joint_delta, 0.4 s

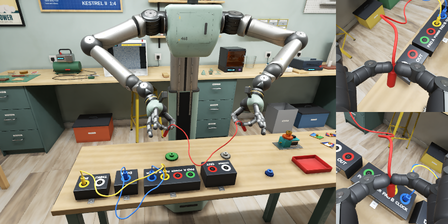R joints 58 64 -103 115 19 -28 139, 602 -195 239, 81 37 -46, 53 -79 31, 0, tips 0 -12 129, 23 84 143, 0 6 131, -23 78 145. L joints 70 54 -100 107 -7 -16 150, 632 100 257, 59 -58 -56, -78 -58 -23, 1, tips 0 12 129, 23 -84 143, 0 -6 131, -23 -78 144. Torso joints 872. Base. Camera 1265 -269 631, -90 10 -43, 11 99 0

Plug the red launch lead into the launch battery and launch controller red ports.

R416381521418734429455500t500508495i500504497m500487492r500500500 L403414508446718447469499t500493496i500495496m500512492r500500501 T499 B500500500
